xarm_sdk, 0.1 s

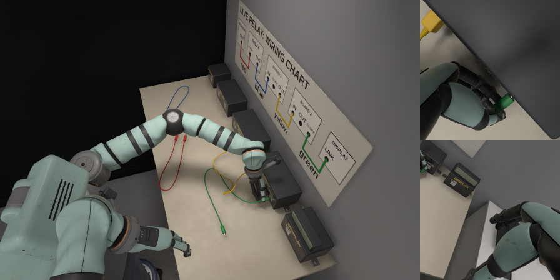R 403 -40 338, 0 0 -100, 100 0 0, 81, tips 13 -10 103, 18 89 104, 3 90 105. L 691 239 37, 32 -75 -58, 21 -54 81, 6, tips 12 -29 104, 19 -48 105, 3 -47 105. Base. Camera 510 -229 926, -1 65 -76, 100 1 -1
right.set_servo_cartesian([402.8, -39.8, 338.2, -179.9, 0.1, 90.0])
right.set_gripper_position(850)
right.move_thumb(12.6, -10.3, 103.3)
right.move_index(17.8, 89.0, 104.3)
right.move_middle(3.4, 89.6, 105.3)
left.set_servo_cartesian([691.0, 238.6, 37.4, 125.6, -0.6, 22.3])
left.set_gripper_position(65)
left.move_thumb(12.4, -28.9, 104.2)
left.move_index(18.6, -48.4, 105.1)
left.move_middle(3.2, -46.9, 105.3)
base.move(0.0, 0.0, 0.0)

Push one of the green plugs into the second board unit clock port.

right.set_servo_cartesian([402.9, -39.7, 338.1, -179.9, 0.0, 90.0])
left.set_servo_cartesian([695.3, 239.8, 37.6, 125.5, -0.7, 22.4])
left.set_gripper_position(0)
left.move_thumb(14.6, -44.1, 98.9)
left.move_index(17.1, -38.3, 101.1)
left.move_middle(3.6, -41.0, 102.5)
